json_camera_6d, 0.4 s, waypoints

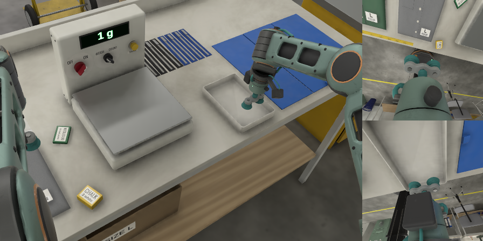R 216 -53 1111, -8 65 75, 82 -38 42, 40. L -297 53 669, -9 65 75, 82 -39 43, 40. Camera 842, 9 -65 -75
{"right": {"position": [0.216, -0.053, 1.111], "rotation": [-0.564, -0.653, 0.506, 0.822, -0.384, 0.420], "gripper": 0.040}, "left": {"position": [-0.297, 0.053, 0.669], "rotation": [-0.570, -0.654, 0.497, 0.817, -0.385, 0.430], "gripper": 0.040}}

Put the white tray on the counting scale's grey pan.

{"right": {"position": [0.209, -0.041, 1.128], "rotation": [-0.563, -0.656, 0.502, 0.822, -0.385, 0.419], "gripper": 0.040}, "left": {"position": [-0.297, 0.053, 0.668], "rotation": [-0.570, -0.654, 0.497, 0.817, -0.386, 0.430], "gripper": 0.040}}
